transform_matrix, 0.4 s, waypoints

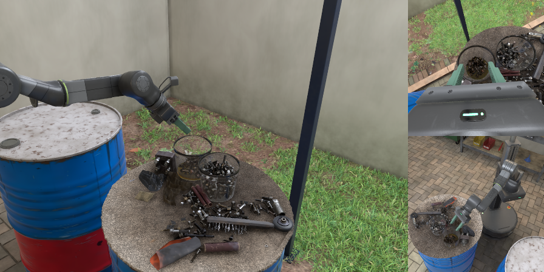R 484 -703 1088, 23 -61 -76, -94 -35 0, 57. Camera -554 -664 1620, 87 -9 -48, -10 -100 2
matrix: 0.263 -0.937 0.230 0.484 -0.708 -0.349 -0.614 -0.703 0.655 -0.001 -0.755 1.088; gripper: 0.057

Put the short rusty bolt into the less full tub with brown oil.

matrix: 0.257 -0.937 0.237 0.477 -0.685 -0.350 -0.639 -0.686 0.681 0.001 -0.732 1.100; gripper: 0.103
